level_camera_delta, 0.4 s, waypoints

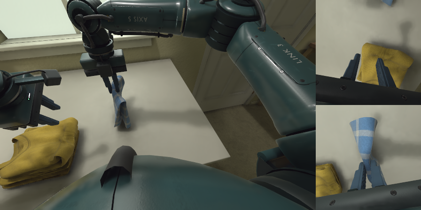R -151 274 317, -1 100 -1, 96 1 27, 12. L -294 273 205, -8 94 33, 21 33 -92, 36. Base. Head -14 49. Camera 1227, 0 75 66, 100 0 0

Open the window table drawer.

R489483496501503498495 L500500500 B500500500 E499500
